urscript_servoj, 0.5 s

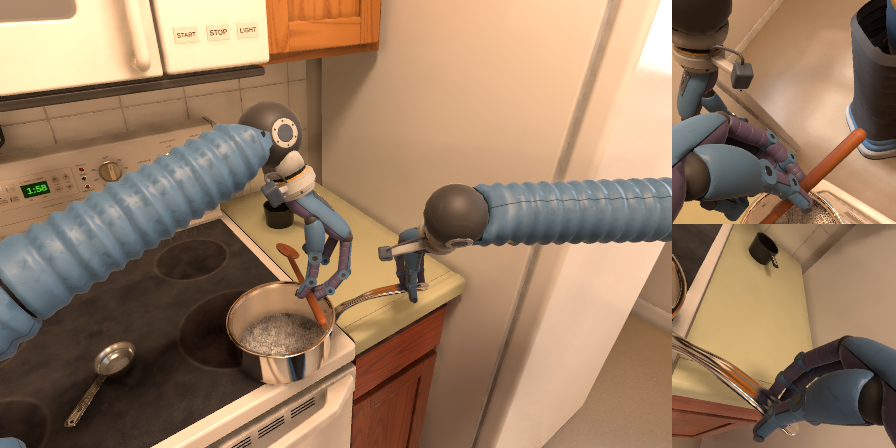R joints 121 4 -89 103 -104 83 -96, 581 271 122, 0 -3 -100, 96 30 -1, 20, tips 15 27 145, 23 62 142, 6 63 142, -11 61 138. L joints -2 106 37 118 136 -90 -24, 449 432 210, -29 18 -94, -34 90 27, 7, tips 15 -32 144, 23 -54 141, 6 -53 142, -9 -36 58. Torso joints 234. Camera -33 323 631, 84 12 -53, 15 -99 1
servoj([2.1200, 0.0777, -1.5594, 1.8003, -1.8170, 1.4568, -1.6804]) # right
rq_move(211) # right
set_thumb([0.015, 0.027, 0.145]) # right
set_index([0.023, 0.062, 0.142]) # right
set_middle([0.006, 0.063, 0.142]) # right
set_ring([-0.011, 0.061, 0.138]) # right
servoj([-0.0336, 1.8579, 0.6445, 2.0522, 2.3766, -1.5790, -0.4159]) # left
rq_move(240) # left
set_thumb([0.015, -0.032, 0.144]) # left
set_index([0.023, -0.054, 0.141]) # left
set_middle([0.006, -0.053, 0.142]) # left
set_ring([-0.009, -0.036, 0.058]) # left
set_torso([0.234])

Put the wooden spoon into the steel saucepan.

servoj([2.1207, 0.0781, -1.5599, 1.8007, -1.8190, 1.4570, -1.6790]) # right
rq_move(244) # right
set_thumb([0.016, 0.042, 0.144]) # right
set_index([0.022, 0.053, 0.139]) # right
set_middle([0.006, 0.057, 0.139]) # right
set_ring([-0.010, 0.059, 0.137]) # right
servoj([0.1062, 1.7063, 0.6361, 2.1927, 2.4636, -1.8153, -0.3460]) # left
rq_move(255) # left
set_thumb([0.018, -0.061, 0.140]) # left
set_index([0.021, -0.042, 0.137]) # left
set_middle([0.005, -0.040, 0.135]) # left
